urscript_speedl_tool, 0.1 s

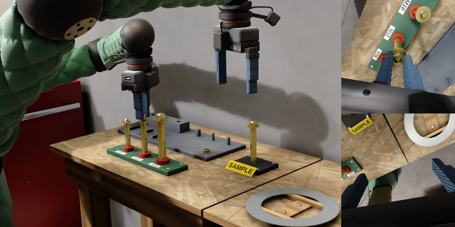R 129 256 1199, 0 100 0, 44 0 -90, 110. L -92 384 1458, 0 100 0, 52 0 86, 18. Camera 506, -1 26 97, 100 5 0

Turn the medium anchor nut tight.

speedl(in_tool([0.000, 0.000, 0.000, 0.00, 0.00, 0.00]), a=5) # right
rq_move(0) # right
speedl(in_tool([0.000, 0.000, 0.000, 0.00, 0.00, 0.00]), a=5) # left
rq_move(255) # left
